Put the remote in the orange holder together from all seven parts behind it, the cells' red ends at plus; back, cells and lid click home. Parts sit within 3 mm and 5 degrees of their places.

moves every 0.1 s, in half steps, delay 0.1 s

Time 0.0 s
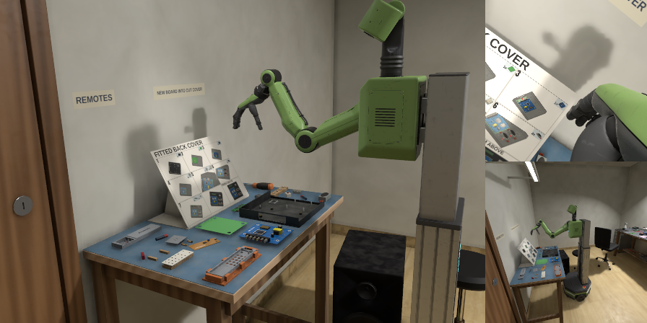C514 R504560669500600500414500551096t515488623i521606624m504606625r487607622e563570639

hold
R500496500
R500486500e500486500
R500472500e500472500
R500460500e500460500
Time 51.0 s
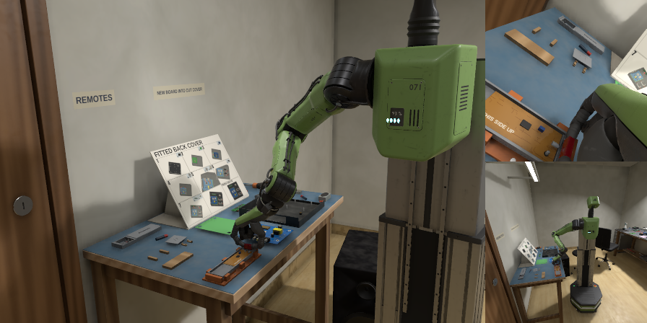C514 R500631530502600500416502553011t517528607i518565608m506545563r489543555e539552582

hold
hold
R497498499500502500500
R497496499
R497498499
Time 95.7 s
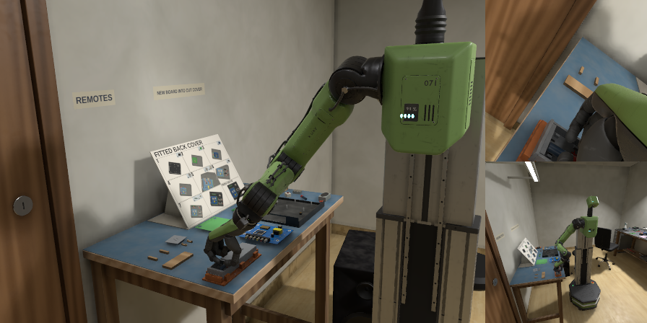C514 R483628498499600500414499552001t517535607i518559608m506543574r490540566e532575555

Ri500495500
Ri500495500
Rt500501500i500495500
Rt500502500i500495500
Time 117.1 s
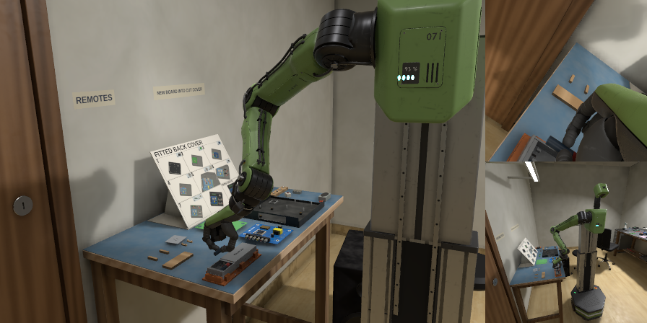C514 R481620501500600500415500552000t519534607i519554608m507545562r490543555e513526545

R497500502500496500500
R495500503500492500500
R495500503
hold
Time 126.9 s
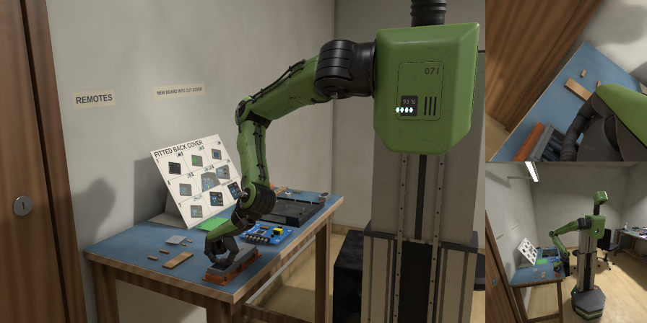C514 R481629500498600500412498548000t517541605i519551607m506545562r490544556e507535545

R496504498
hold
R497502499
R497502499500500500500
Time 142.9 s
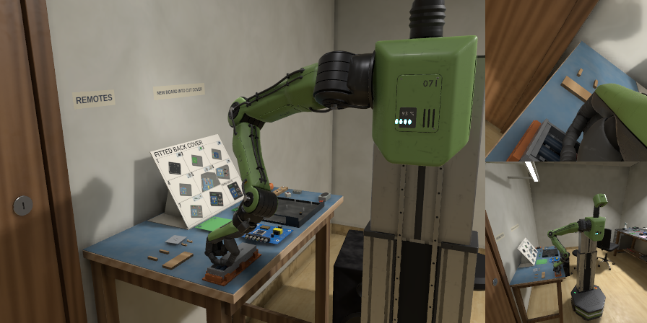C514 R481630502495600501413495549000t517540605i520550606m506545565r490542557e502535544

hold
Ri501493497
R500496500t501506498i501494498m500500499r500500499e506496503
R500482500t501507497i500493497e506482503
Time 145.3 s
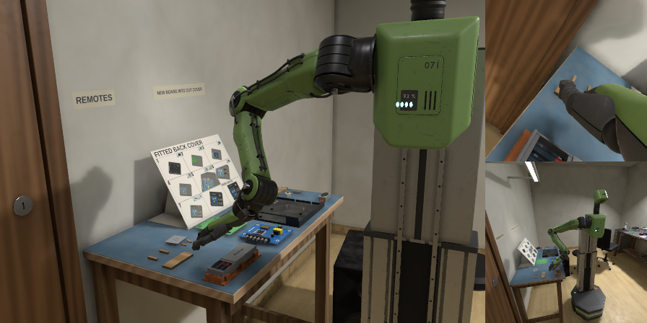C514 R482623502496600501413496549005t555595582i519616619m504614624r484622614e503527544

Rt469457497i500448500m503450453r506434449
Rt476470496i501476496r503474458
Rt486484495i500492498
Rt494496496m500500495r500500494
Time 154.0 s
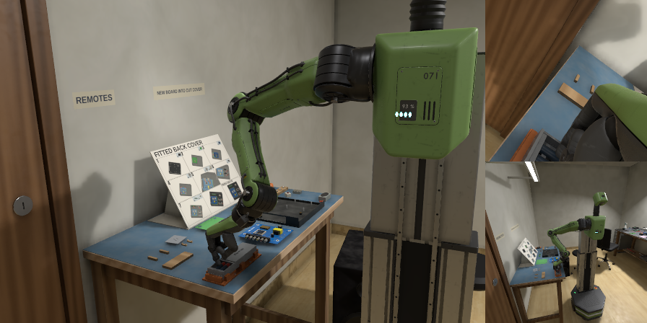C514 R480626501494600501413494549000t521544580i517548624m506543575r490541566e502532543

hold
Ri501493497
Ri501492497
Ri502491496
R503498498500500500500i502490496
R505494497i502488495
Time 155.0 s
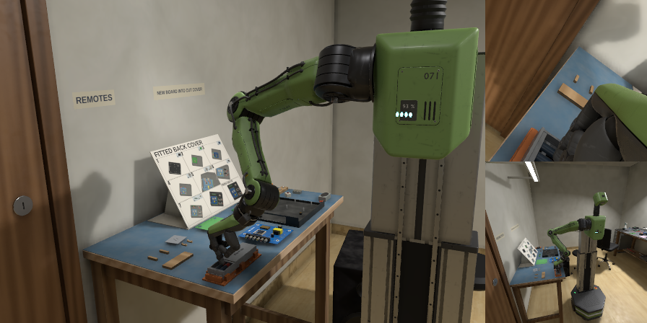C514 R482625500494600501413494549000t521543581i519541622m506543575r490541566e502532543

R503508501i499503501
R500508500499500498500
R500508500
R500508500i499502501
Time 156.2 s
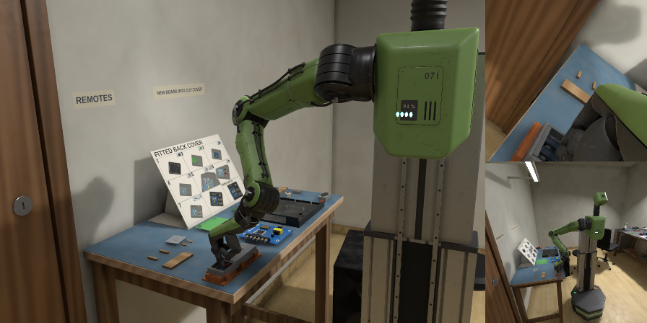C514 R483627500496600501413496549000t521544580i517546624m506543575r490541566e505534544

Ri499503501
hold
Ri499505502
Ri499506502
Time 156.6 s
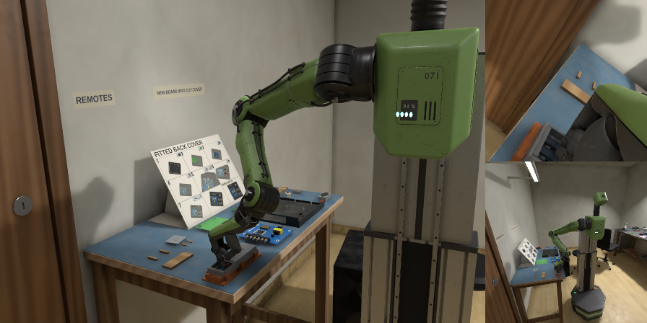C514 R483627500496600501413496549000t521544580i517546624m506543575r490541566e505534544

hold
hold
hold
hold
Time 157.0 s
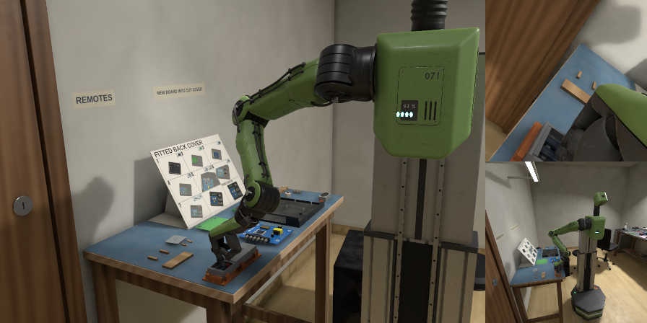C514 R483627500496600501413496549000t521544580i517547624m506543575r490541566e505534544

hold
R495506503i499506502
R493506504
R492506507
R491506508i498507502
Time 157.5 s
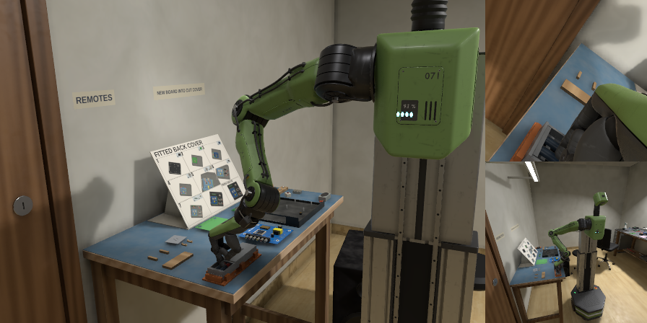C514 R482627500496600501413496549000t521544580i518546624m506543575r490541566e504534544

R490504506i498508502
R490504506501500502500i498510503
hold
Ri498510503
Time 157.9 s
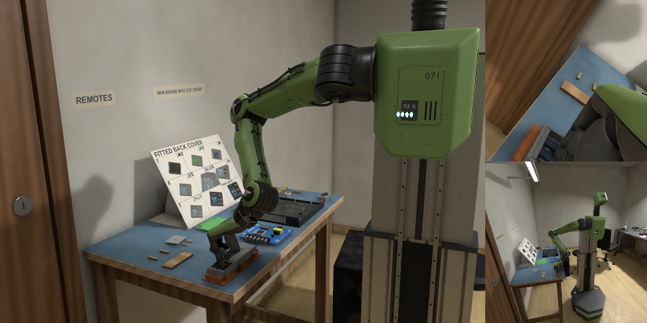C514 R482627500495600501413495549000t521544580i518544623m506543575r490541566e503533544

Ri498511503
hold
Ri498512503
Ri497514504
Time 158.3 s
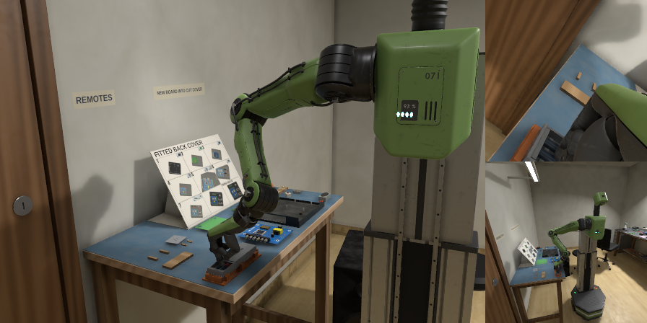C514 R482627500495600501413495549000t521544580i518543623m506543575r490541566e503533544

R491504505i497515504
R490502506i497513504
R488502507i497515504
R488502507501502502500i497516504
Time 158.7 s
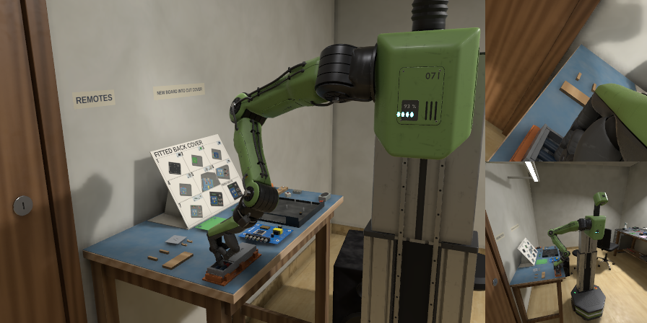C514 R481627501495600501413495549000t521544580i518543623m506543575r490541566e503532544

R490502506i496519505
R491500505
R490500506501500502500i496522506
R490500506
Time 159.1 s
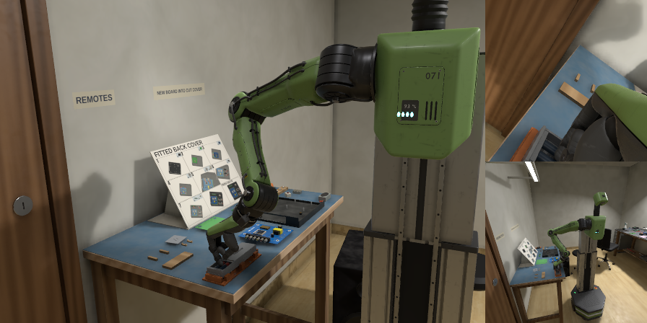C514 R481626501494600501413495549000t521544580i518543622m506543575r490541566e502532543

R490500506
R490502506i497517505
Ri496521506
Ri497515505
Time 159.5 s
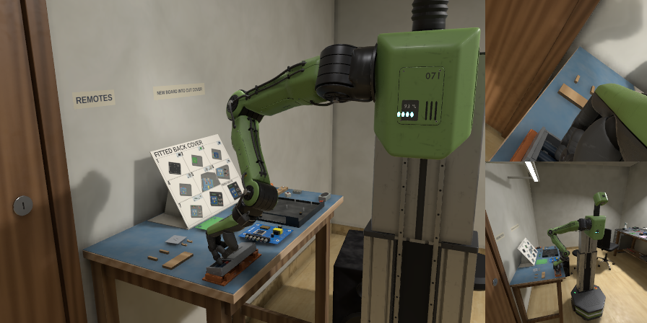C514 R480626501494600501413494549000t521544580i518544621m506543575r490541566e501530543

Ri496519506
Ri497513505
Ri497516506
R493504504i498510504
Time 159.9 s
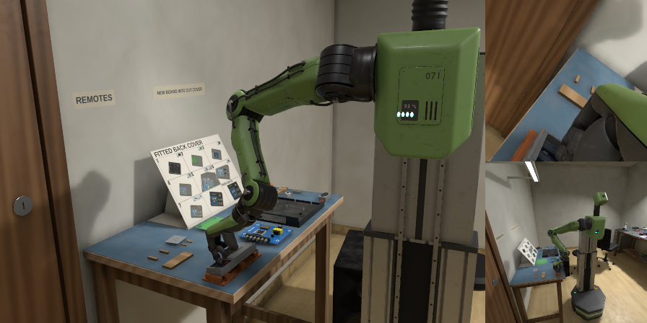C514 R480626501494600501413494549000t521544580i518543621m506543575r490541566e501530543

R495506503i497512505
Ri498511504
R497506502i498510504
R498506501502502499500i498509503
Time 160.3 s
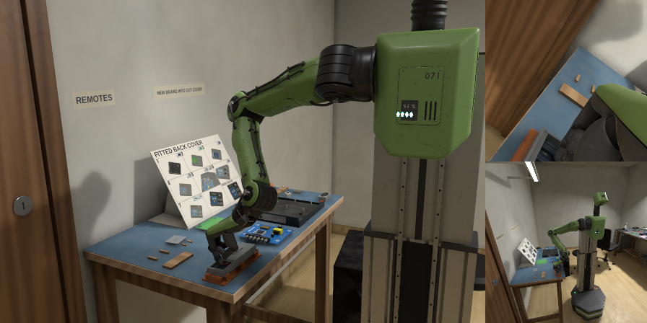C514 R480626501494600501413494549000t521544580i518542622m506543575r490541566e501531543

R500504500
R500504500i498508503
R500504500i498508503
R500504500499500498500
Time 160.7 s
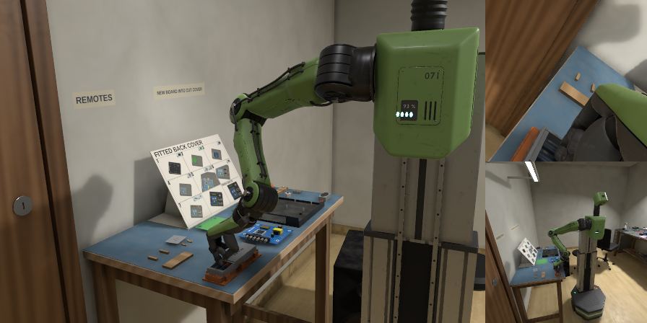C514 R481627501495600501413495549000t521544580i518543622m506543575r490541566e503533544

R500502500
Ri499506502
R498502501502500499500
Ri499504502
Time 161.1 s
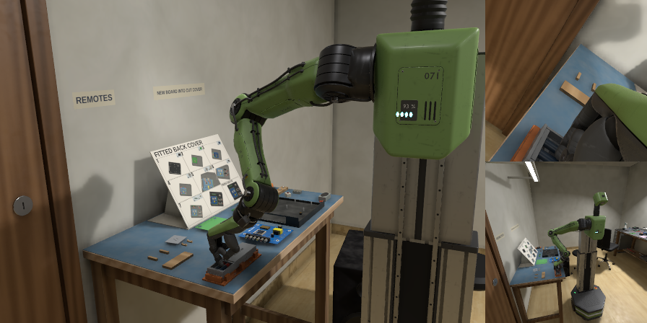C514 R481627500495600501413495549000t521544580i518545622m506543575r490541566e503533544

Ri500500501
Ri499502501
Ri500499500
Ri500499499
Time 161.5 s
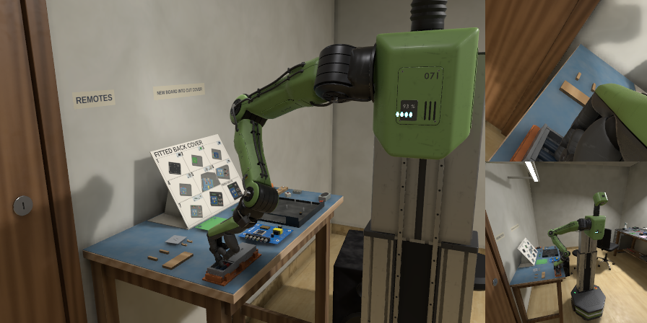C514 R481627501495600501413495549000t521544580i518544623m506543575r490541566e504533544

R498492501i500498499e503490501
R498476501e503474501
R498458501i500501501e497456499
R500446500i499504502e491446496
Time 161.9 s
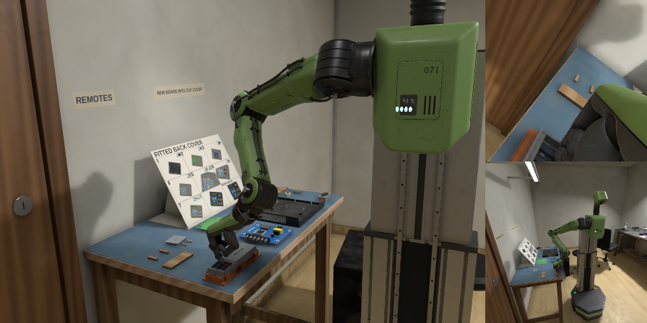C514 R481622501495600501413495549000t521544580i518542622m506543575r490541566e504528544

R500438500i499505502e485438495
R499444498e489444497
R499450498e497452499
R500456500i500501501e504458502
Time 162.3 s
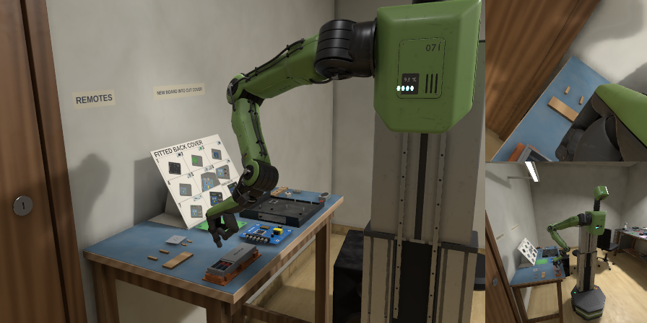C514 R481612501494600501413494549000t521544580i517547624m506543575r490541566e502519543

R500466500e515470505
R500482500e512486505
hold
hold
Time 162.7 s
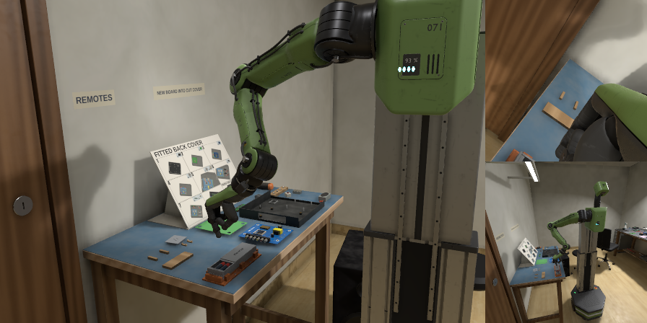C514 R481606501495600502413495549000t521544580i517548625m506543575r490541566e504512544

hold
R500500500
hold
Rt500500505i499506502
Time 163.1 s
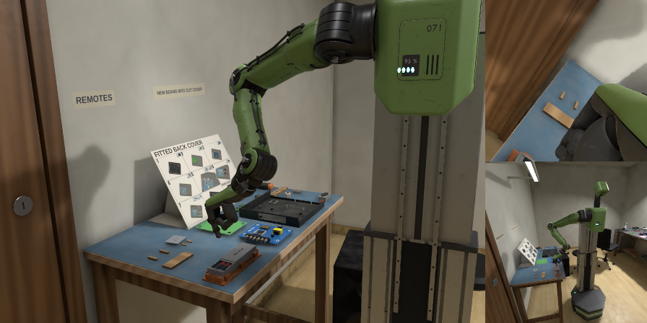C514 R481606501495600502413495549000t521544580i517548624m506543575r490541566e504512544

Rt498495524i497522504
Rt496473541i497542502
Rt495449536i499543499
Rt496453519i499536495
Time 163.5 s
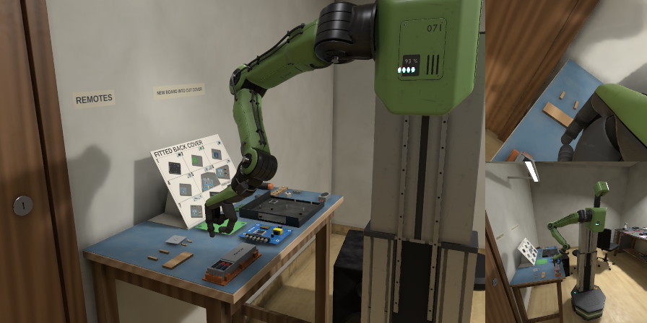C514 R481606501495600502413495549014t518531614i515578628m506543575r490541566e504512544

Rt498469503i501520496
Rt499487498
hold
R498500501t500504501i500498501
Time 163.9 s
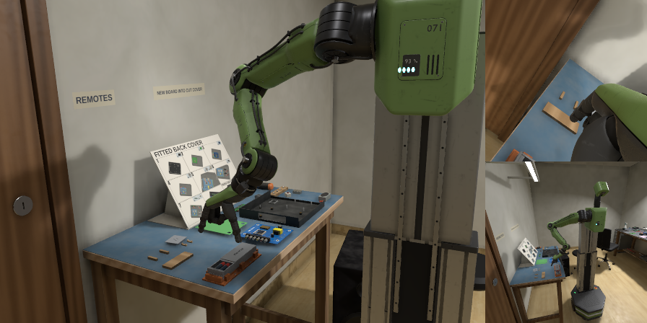C514 R481606501495600502413495549070t515489623i515606624m506543575r490541566e504512544

R492510509500502500500t500514501i500490502
R480524521t500515498i500489501
R464542542498504501500t500512495i500487499
R450556561498506501500t500509490i500489492
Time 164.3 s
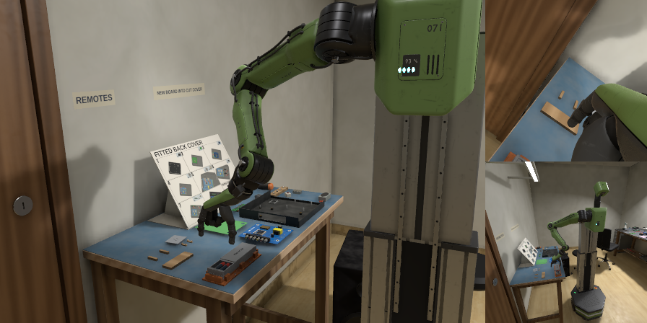C514 R477611505495600501414495550048t515505622i515593625m506543575r490541566e505513544

R439560579500502500500t500504494i500488486
R433554587502496499500t500504493i500496492
R424540592503490498500t500503495i500498495
R419528595504484495500t500505496i500498501m500500499r500500499
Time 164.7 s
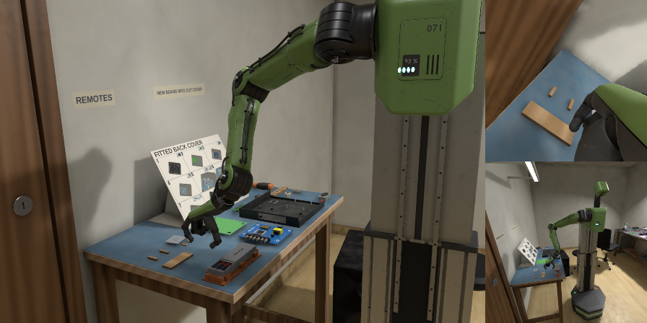C514 R465622520496600502414496550037t515511614i515582614m506543575r490541566e506514545

R418516598504482495500t500501497i500498497
R421508603501482495500
R434502605498488497500
R451500602
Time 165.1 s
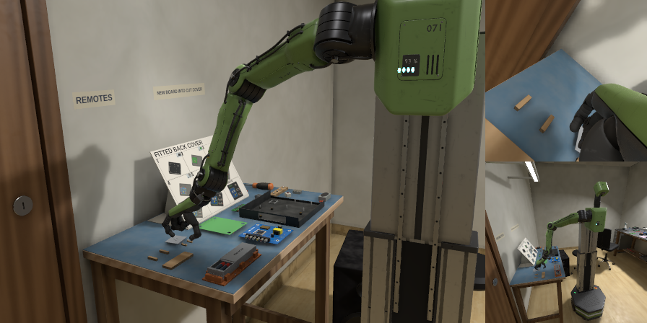C514 R447625544500600503408499538034t516513610i516580611m506543574r490541566e503513544

R468500585496500500500m500500501
R484498565
R493498536
hold
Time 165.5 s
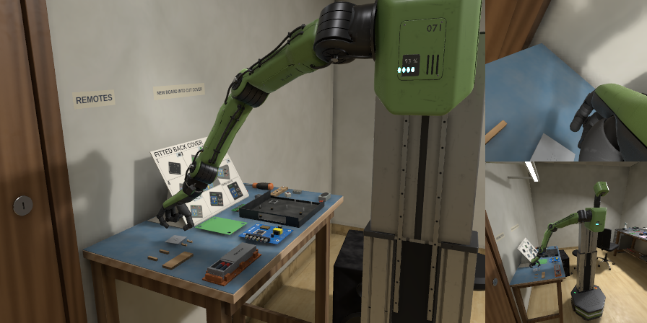C514 R443625558500600500408500538034t515512610i515581611m506543575r490541566e505515544

R498500501
hold
hold
R502508499e500508500
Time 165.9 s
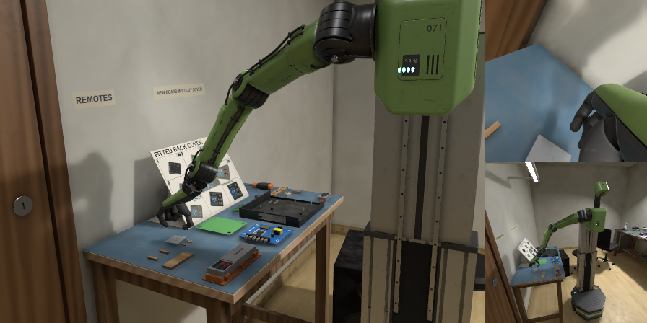C514 R442625558500600501408500538034t515512610i515581611m506543575r490541566e506516544

R502524499e500524500
R500540500e502540499
R500546500r500500501e500546500
R499542498e498540501
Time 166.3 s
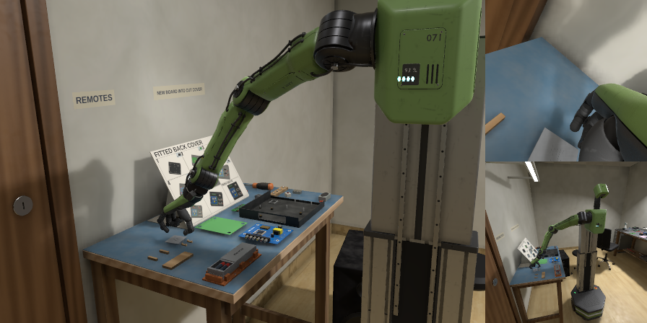C514 R443631558500600501408500538034t515512610i515581611m506543575r490541566e506521544

R499528498e496526500
hold
hold
hold
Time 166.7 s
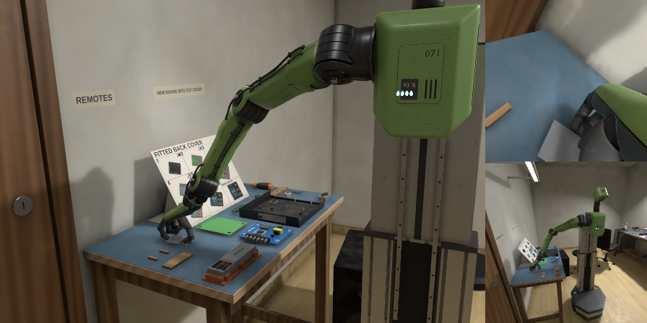C514 R442636558500600501408500538034t515512610i515581611m506543575r490541566e505527544

hold
hold
Rt501505496i501495496
hold
hold
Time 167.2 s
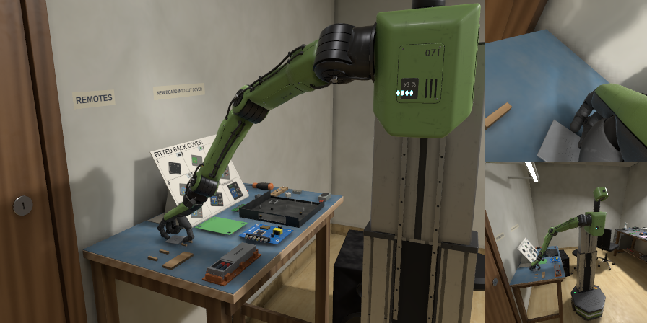C514 R442636558500600501408500538028t516516607i516577608m506543575r490541566e506527544

Rt500505499i500495500
Rt500505500i500495500
Rt500501500i500499500
Rt500504499i500497499m500500498r500500498
Rt500506498i501495498m500500497r500500497
Rt500507498i501493498m500500497
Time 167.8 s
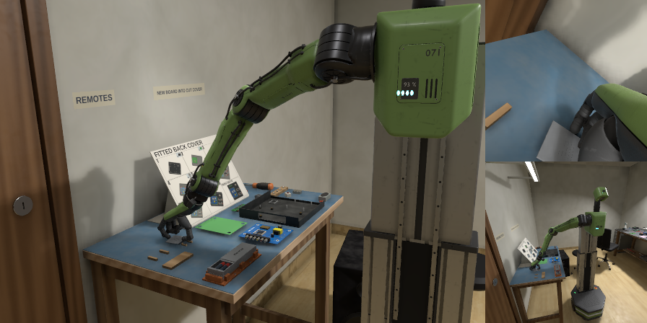C514 R442636558500600501408500538026t516518607i516575608m506543574r490541565e506527544

Rm500500497r500500497
Rt500507498i501491497m500500497r500500497
Rt500508498m500500497
Rm500500497r500500497
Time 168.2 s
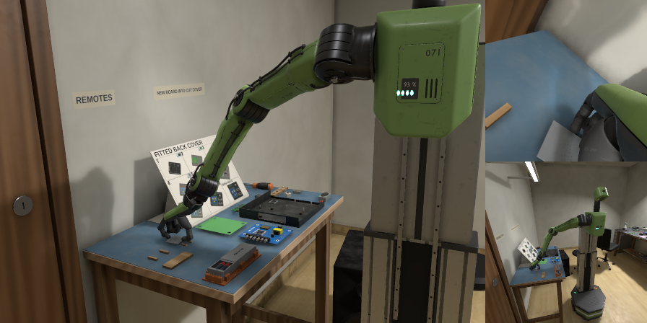C514 R442636558500600501408500538026t516518607i516576608m506543569r490541561e506527544

R501496502
R501486502m500500497r500501497e500486500
R500468500e502470499
R501454497498500501500m500500497r500501498e500454500
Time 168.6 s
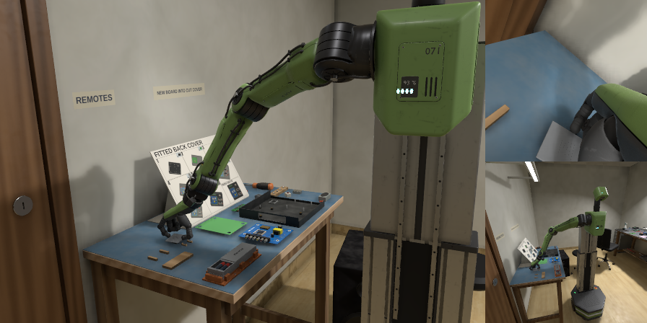C514 R442634559500600501408500538026t516518607i516576608m506543566r490541558e505526544

R502448499e498448501
R502452499m500501498r500501498e498452501
R502462499e503464501
R500480500
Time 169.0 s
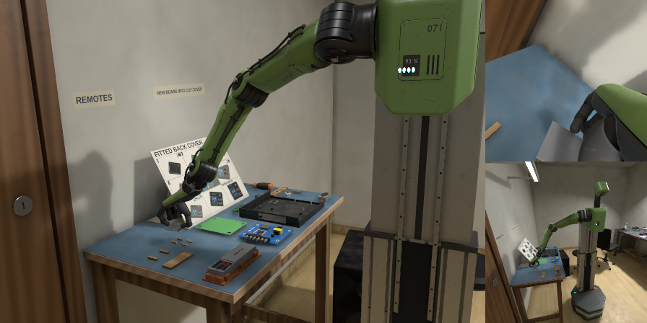C514 R442623558500600500408500538026t516518607i516576608m506544564r490542556e505516544

hold
hold
hold
hold
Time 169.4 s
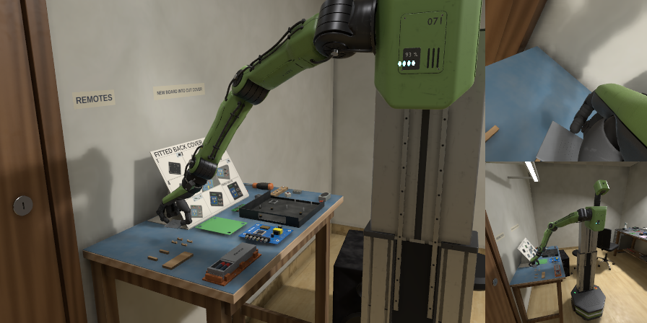C514 R442622558500600500408500538026t516518607i516576608m506544563r490543556e506513544

R503498477504496500500
R507500452506494499500
R518500423511490498500
R533500405512488497500
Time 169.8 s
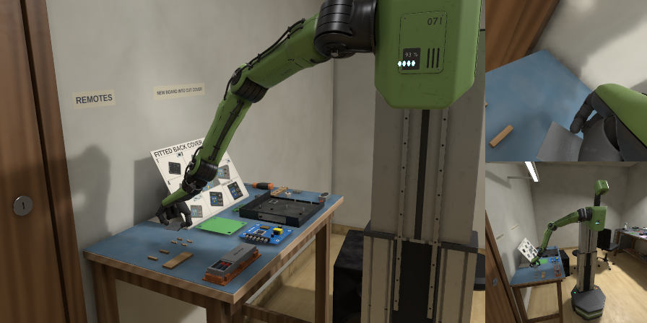C514 R443622552500600503407499536026t516518607i516576608m506544563r490543556e505512544

R553500396511492498500
R570498397506498499500
R582494402502506499500
R587492406498512501500
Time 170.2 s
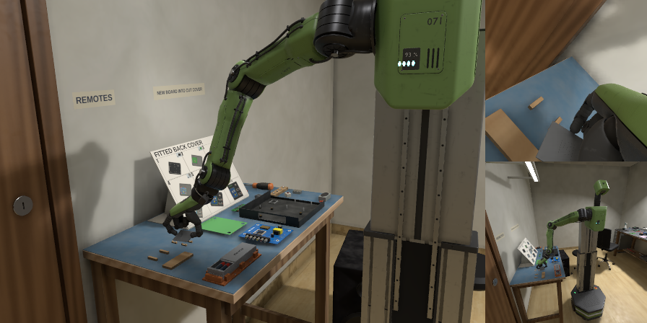C514 R457622529501600510406498533026t516518607i516576608m506544563r490543556e504510544

R585486407494516501500
R580478407492518502500
R573470411492520502500
R566466418489518502500
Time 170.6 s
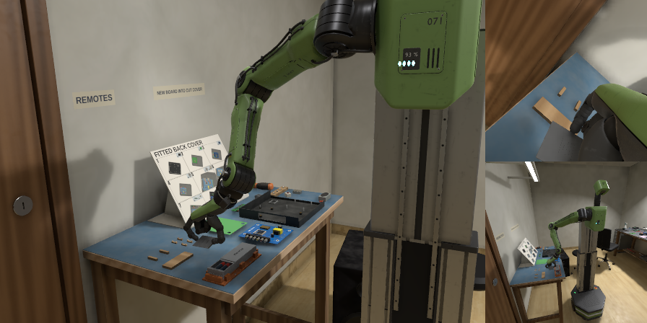C514 R474617509500600505411498545026t516518607i516576608m506544563r490543556e510516545

R551470436491514501500
R535476457494510501500
R519488477496506500500
hold
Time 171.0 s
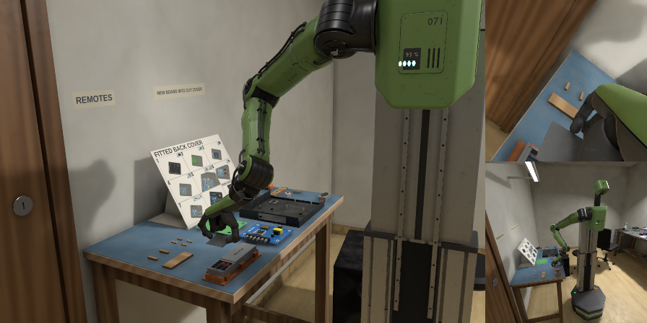C514 R482612500500600500414500552026t516518607i516576608m506544563r490543556e513520545

hold
hold
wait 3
R501500502
hold
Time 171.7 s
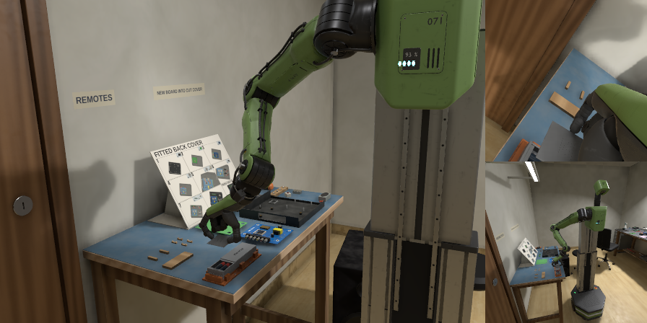C514 R482612499500600500415500552026t516518607i516576608m506544563r490543556e513520545

hold
hold
R500504500
R500516500e500518500
R500534500e500534500
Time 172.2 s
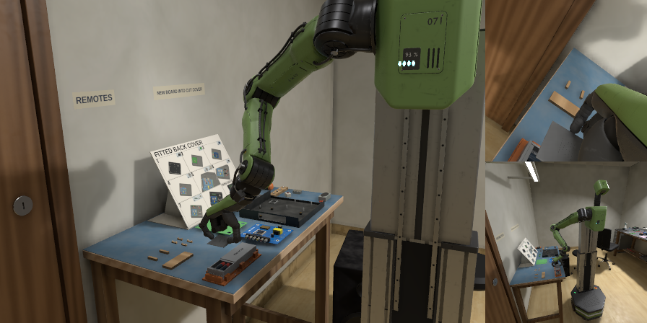C514 R482613500500600500414500552026t516518607i516576608m506544563r490543556e513520545

R502548499e503548501
R502552499e506552499
R502550499e504550500
R503540501e497540502
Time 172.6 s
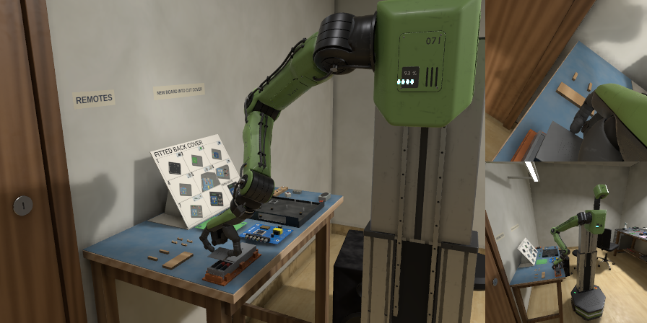C514 R482623499500600500415501552026t516518607i516576608m506544563r490543556e514529545

R503524501e496524500
hold
hold
hold
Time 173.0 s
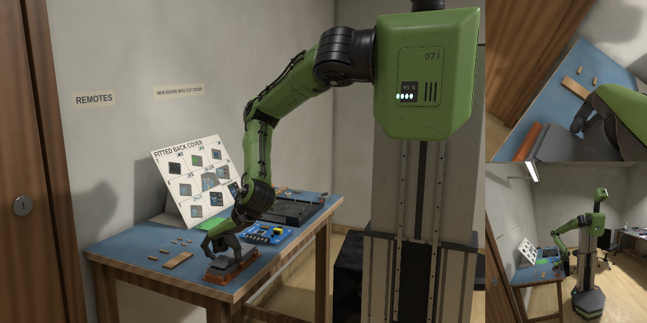C514 R482627500500600500415500552026t516518607i516576608m506544563r490543556e513535545

hold
hold
R497502499t499511497i502488496m500501499r500501500
R497504499
Rt500512497i502487496
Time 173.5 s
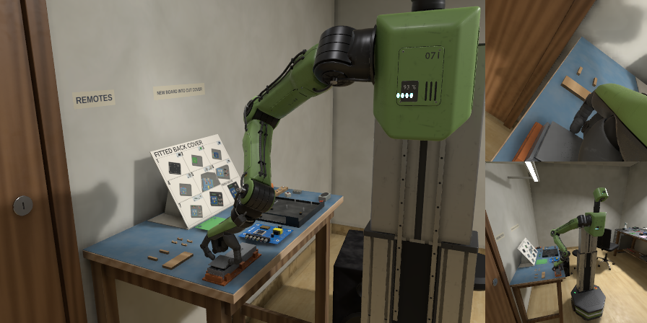C514 R482627499500600500414500552027t516518607i516576608m506545563r490543556e513535545

R500502500
R500502500
R502502499
R502502499500500500500
R500502500
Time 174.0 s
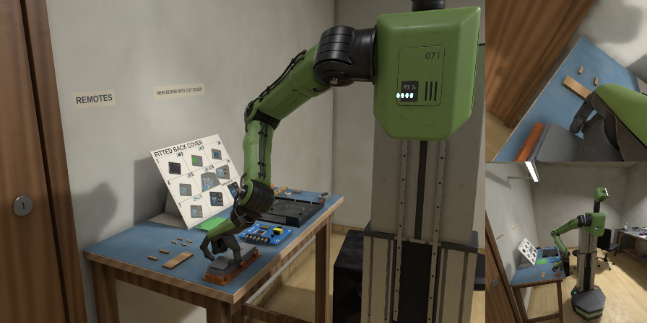C514 R482628499500600500415500552027t516518607i516576608m506545562r490543556e514536545

hold
R500502500
hold
R502502499500500500500
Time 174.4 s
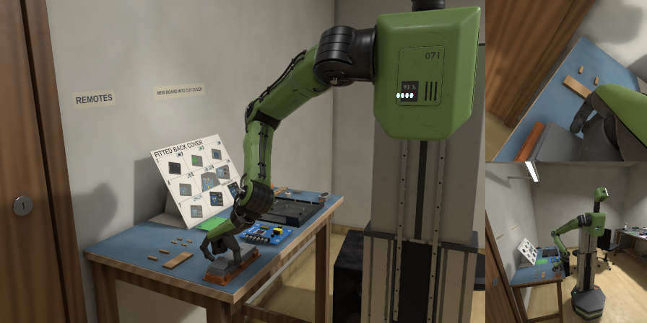C514 R482628499500600500415501552027t516518607i516576608m506545562r490543556e514536545

hold
hold
R500500500
hold
hold
